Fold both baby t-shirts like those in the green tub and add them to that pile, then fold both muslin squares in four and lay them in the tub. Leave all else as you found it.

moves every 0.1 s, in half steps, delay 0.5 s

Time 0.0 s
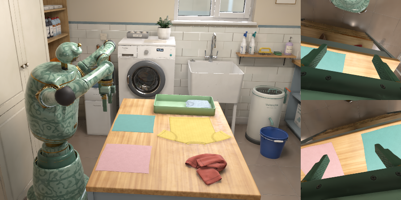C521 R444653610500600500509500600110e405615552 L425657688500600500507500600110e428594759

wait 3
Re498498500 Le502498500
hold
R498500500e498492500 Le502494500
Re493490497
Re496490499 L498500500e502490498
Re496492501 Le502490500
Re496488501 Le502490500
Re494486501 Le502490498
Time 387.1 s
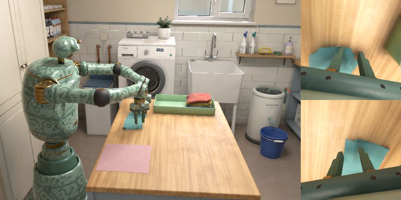C521 R488689633500600500414500449036e442627579 L491697687500600500600500493035e444633742

R502500502500472498500
R502502502500470500500
R500504502500470500500
R500504502500472500500
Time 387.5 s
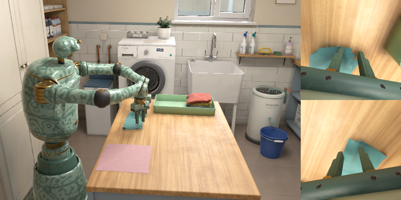C521 R489689634499600500427500431036e442629580 L491697687500600500600500493035e444633742

R502504500500472500500
R502504500500470500500
R502506500500470500500
R500508502500472498500
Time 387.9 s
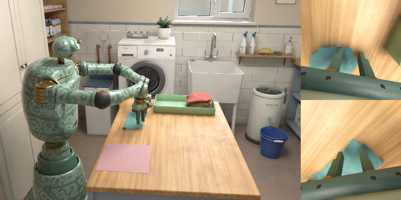C521 R490689634500600500445500417036e442631581 L491697687500600500600500493035e444633742

R500508502500472498500
R502508500500472500500
R500506500500476500500
R500504500500484500500
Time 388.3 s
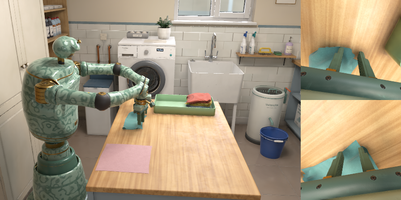C521 R490691634499600500465500406036e442634581 L491697687500600500600500493035e444633742

hold
hold
hold
R500504498500492500500
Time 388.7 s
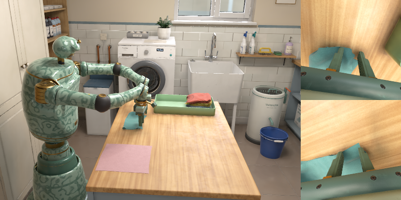C521 R491693635500600500485500401036e442636582 L491697687500600500600500493035e444633742

R502510494500484500500 L498500500
R502514494500482498500 L498502500
R502514498500484498500 L498502500
R500514500500490500500 L498506500
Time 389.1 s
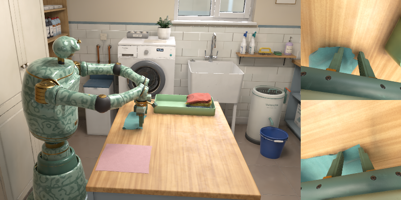C521 R491693635500600500488500401036e442637582 L491697687500600500600500493035e444633742

R498514500 L498510500
R500508500 L500506500
R500506500500500500500
hold
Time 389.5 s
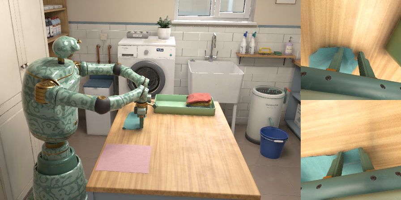C521 R491696634500600500501500400036e441639582 L491697687500600500600500493035e444633742

hold
R500506500500500500493 L498504500500500498495
hold
L498504502502500500500
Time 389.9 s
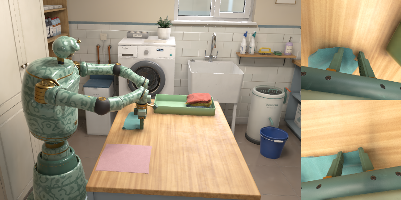C521 R491697634500600500503500400036e441640582 L490698687500600500600500493035e444634741

hold
hold
hold
hold
R500506498498500500494 L498504500500500500493
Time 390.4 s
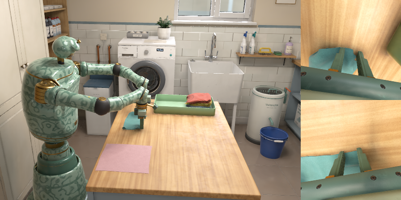C521 R491697634500600501503501400029e441640582 L490698687500600499600500493030e444634742

L496504500
hold
hold
hold
hold
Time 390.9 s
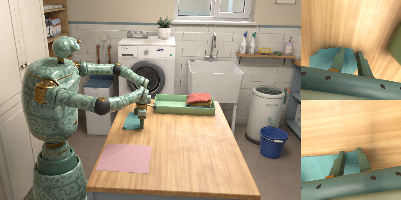C521 R491697634500600501503501400023e441640582 L490698687500600500600500493023e444634742

R500506498498500500490 L496504502500500500492
R500506498498500500490
L496504500
hold
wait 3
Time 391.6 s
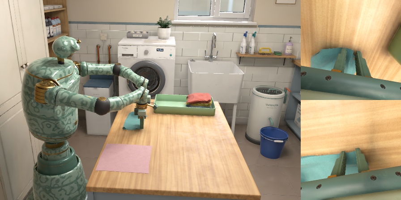C521 R491697634500600501503501400014e441640582 L489698687500600499600500493014e444634743

R500506496498502498503
hold
R500506498500500500500
R500506498500500500497
hold
R500506498498500500492 L498504502502500500493
R500506498498500500493 L494504502502500500493
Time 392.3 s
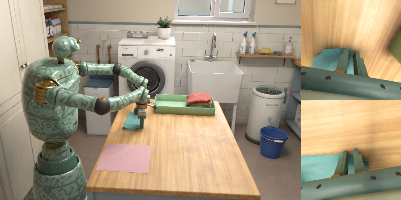C521 R491697634500600500502500400017e441640582 L489698687500600499600500493014e444634743

R500506498498500500495 L494504500500500500494
hold
L498504502
hold
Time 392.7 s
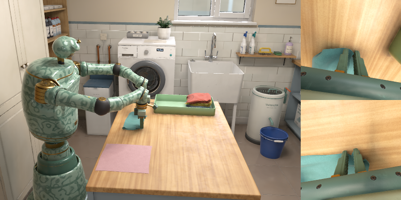C521 R491697634500600501503501400005e441640582 L489698687500600499600500493014e444634743

hold
R496494498498504500500e502488496 L498494502
R494482498498506500500e502480494 L498482500502502500500
R490464500500510500500 L498466498
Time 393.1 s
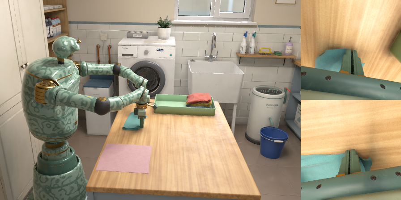C521 R491697634500600501503501400001e441640582 L488698687500600499600500494003e444634743

R488450503500512500500 L496456496
R488446503500510498500 L496452498500500498500
R492446502500508498500 L498452498
R492446500500504496500 L500452498500500496500
R492446498498502496500 L500454496500500494500
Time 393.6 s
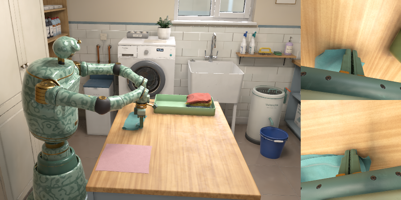C521 R491694634500600500500500400001e441636581 L488695687500600500600500493003e444631743

R492446496498500496500 L500452496500500494500
R492448496500500494500 L500452496500500496500
R494446496500500494500 L502454496500500496500
R494446496500500496500 L502452496500500494500
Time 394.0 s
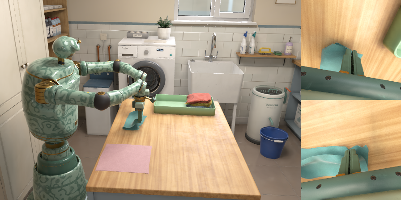C521 R489683634502600500492500400001e441629579 L488685686501600500600499493003e444625744

R494446496500500496500 L502452496500500494500
R496446496498500494500 L500452496500500494500
R498446496498500494500 L502450496500500494500
R498446496500500494500 L502450498500500494500
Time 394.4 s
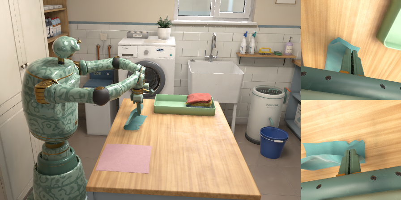C521 R487671634506600500492500400001e441622576 L488674686506600499600494493003e443619744

R498446496500500492500 L502450496500500492500
R498446496500500492500 L502448496500500490500
R500446496500500492500 L502448496500500492500
R500446496498500492500 L504448498500500492500
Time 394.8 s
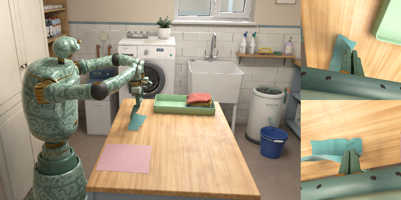C521 R487659633511599499492500400001e439614575 L489664685510599499599489493003e442613744

R500446498498500492500 L504446498500500492500
R502448498500500492500 L502448498500500492495
R500456498500500492500 L502458496500500492500
R500470498500500494500 L502470496500500494500
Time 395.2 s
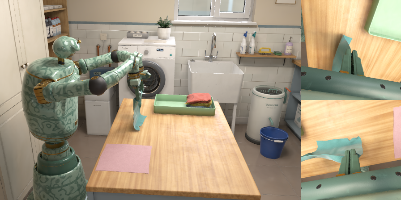C521 R486647632516599499492500400001e438607575 L490653684517599499598483493003e441607744

R500484498 L500484500
L500494500
hold
hold
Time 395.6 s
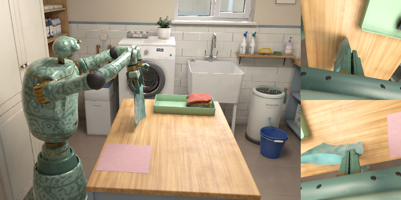C521 R487635632522597498492500400001e436601575 L491641683522597498597477493002e439602743

L498500500
hold
hold
hold
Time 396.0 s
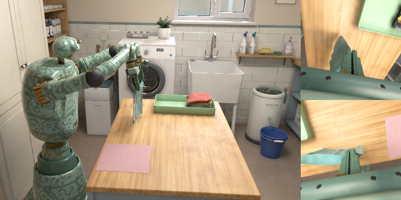C521 R487632631524597498492500400001e435600575 L491638683524597498597476493002e439601743

hold
hold
hold
hold
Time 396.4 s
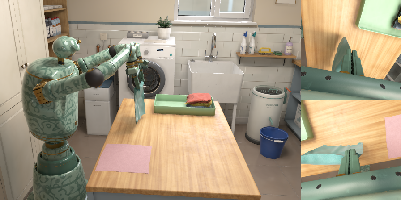C521 R487632631524597498492500400001e435600575 L491639683524597498597476493002e439601743

hold
hold
hold
hold
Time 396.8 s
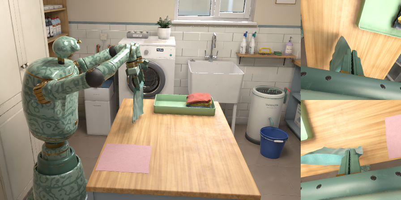C521 R487632631524597498492500400001e435600575 L491639683524597498597476493002e439601743

R498508500 L498508500
R496520500 L496520500
R492532500 L492532500
R488540501 L488538501
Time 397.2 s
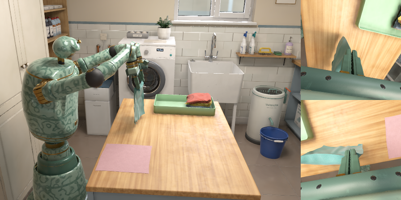C521 R487632631524597498492500400001e435600575 L491639683524597498597476493002e439601743

R484538501 L484538503
R478536501500500502500 L480534503500500502500
R472532501 L472532503
R468530501500500502500 L468532503500500502500
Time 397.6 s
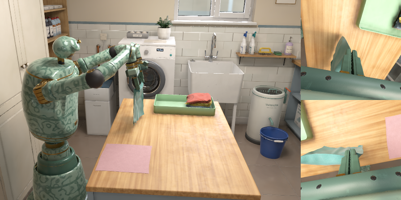C521 R487636631524597498492500400001e436603574 L491642683524597498597476493002e440603744

R462528504500500504500 L464530502500500502500
R460528502 L462528504500500504500
R460528502 L460528504
R462528502500500504500 L460528504500500502500
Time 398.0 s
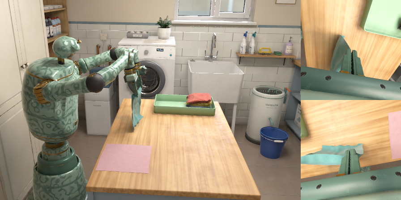C521 R483644631524597498492500400001e436607570 L487650683523597498597477493002e439607747

R462528502 L462528504500500504500
R464528504500500504500 L464528502
R464528504500502504500 L466528502500500504500
R464528502500502506500 L466528504500500506500
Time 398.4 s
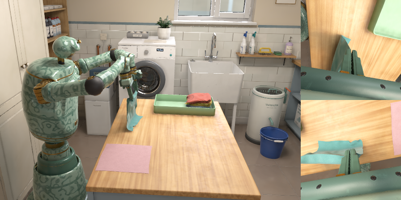C521 R475651632522597498492500400001e435609567 L479657684522598498597478493002e438609751

R464528502500500506500 L464528504
R464526502500500504500 L464526504500500504500
R464526504500500504500 L464526504502500506500
R464526504500500506500 L464526504
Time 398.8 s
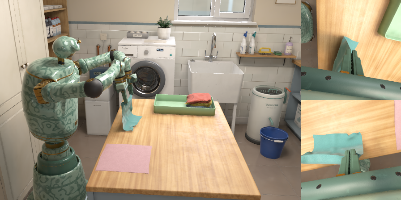C521 R467657633520598498492500400001e435611565 L471663685520598498598480493002e437612754

R470520501 L470522501500500504500
R478514501 L478514501
R488506501500500502500 L488506501
R496502500
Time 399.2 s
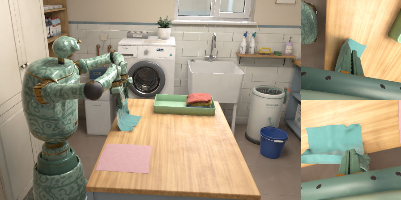C521 R459664633517599499492500400001e435613564 L463670685516599498598484493002e437614756

hold
hold
hold
hold
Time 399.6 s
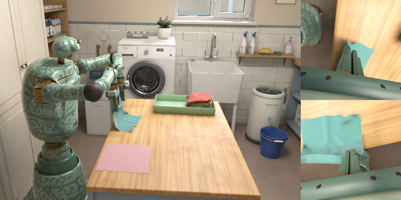C521 R453668634514599499492500400001e435614563 L457674686514599499599486493002e436615757

R506506498 L506506498500500502500
R514516497 L514514497
R524524495500500502500 L522522495500500504500
R532530493500500504500 L528524493500500504500
R534534492 L530526493500500506500
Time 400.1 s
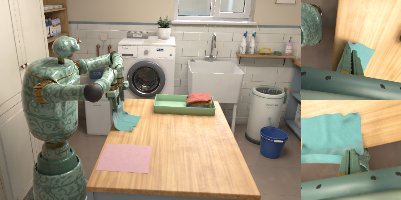C521 R453668634514599499492500400001e435615563 L458674686514599499599486493002e436615757

R534532492500500502500 L528526493500500506500
R534532492500500502500 L528526493500500504500
R534532492500500502500 L528526493500500504500
R534532492500500502500 L528526493500500506500
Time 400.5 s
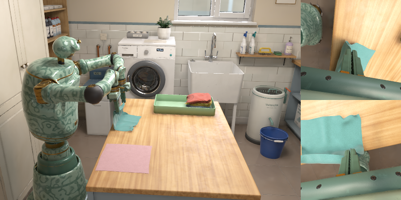C521 R457672633512599499492500400001e436620563 L461678685511599499599489493002e438619755

R534532492 L528524493500500506500
R536530492502500502500 L526522493500500504500
R534528494 L524522491500500504500
R528524495500500500500 L520518493500500504500
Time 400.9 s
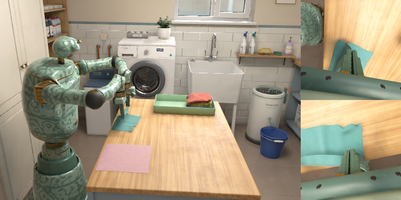C521 R465680631510599499492500400001e436626564 L468684683507600500600493493002e441623751

R518518495 L514512495
R510506498500500500500 L506504498
R502500500 L500500500500500500500
hold
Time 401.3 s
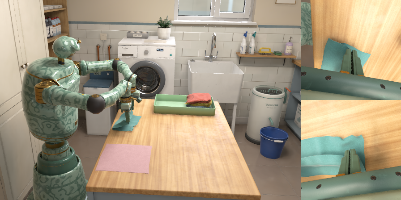C521 R473687629507600500492500400001e437632565 L474690682502600500600498493002e443627746

hold
hold
R500500498 L504500498
R502504498 L510504496
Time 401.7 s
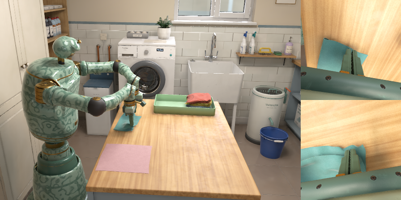C521 R477690629507600499492500400001e437634566 L477692681501600500600499493002e444629744

R504510498 L516508493
R504514498 L520510493
R504516498 L520512493
R504516498 L518514493
R502514498 L514512495
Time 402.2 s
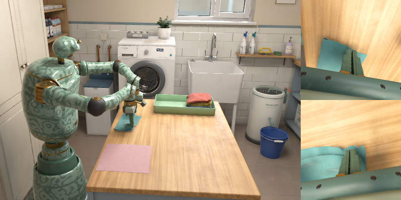C521 R477691628507600499492500400001e437635566 L478693680500600500600500493002e444629743

R500514500 L510510496
R498512500 L506504498
hold
hold
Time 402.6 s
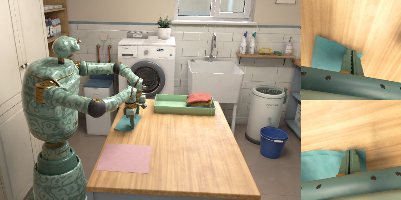C521 R478694628507600499492500400001e437637567 L482696679500600500600500493002e445631740

hold
hold
R500500498500500500531 L504500500500500500530
R500500496 L508500500
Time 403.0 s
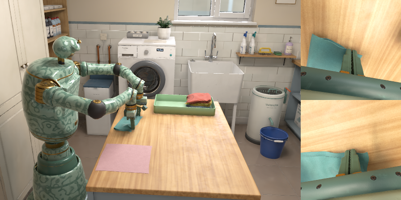C521 R478696628507600499492500400001e437638567 L484697678500600500600500493002e445632739

R498500494 L510498500
R498498494 L510498500
R498498496 L510498498
R500500496 L508500498
R500500498 L504500500
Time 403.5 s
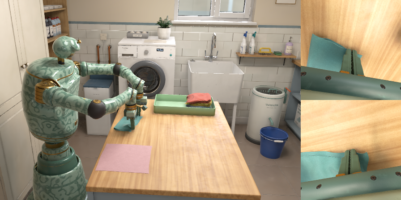C521 R479696628507600499492500400019e437638566 L485697679501600500600499493017e445633738

hold
hold
R500494496500500500508 L508494500500500500508
R500488490 L516488497
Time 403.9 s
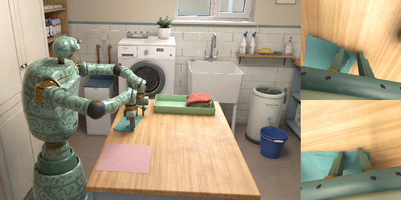C521 R478696626507600499492500400032e436638566 L487697678500600500600500493032e446633736

R499480488 L518480495
R499472486500500502500 L518472497
R500464490500500504500 L514464501
R500462494500500506500 L506462502
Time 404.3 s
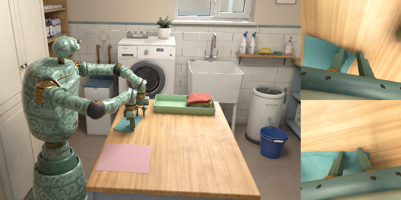C521 R478696626507600499492500400032e436638565 L488697678500600500600500493032e446633736

R500460496500500506500 L502460502
R498462498500500506500 L500460502
R498468498500500506500 L498468502
R498478500 L498478502
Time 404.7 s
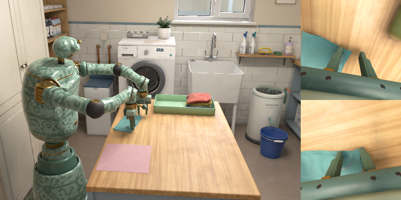C521 R479692623506600500492500400040e436635563 L492692678500600500600500493040e447630733

R498488500500500502500 L498488502
hold
hold
hold
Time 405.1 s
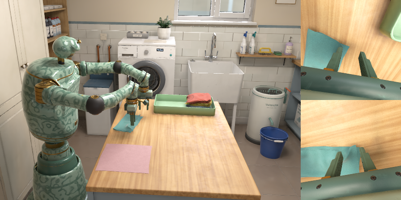C521 R479683623501600500492500400040e436629564 L493684678500600500600500493040e447625734

R498500500500506500497 L500500498500504500497
R496500500500514498500 L500500496500508500497
R492498498500522498500 L500498494500512502500
R490498498502528498500 L500498492498516502500
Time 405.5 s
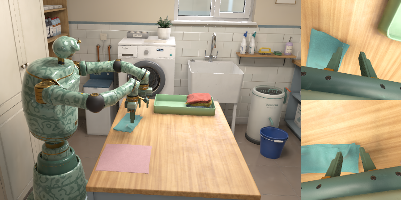C521 R479681623500600500492500400040e437628564 L493682678500600500600500493040e447625734

R490498496502530498500 L500500490498518500500
R490498496502530498500 L500500490500518500500
R490498498502530498500 L500500490500518500500
R488498501502530498500 L500500490500518502500
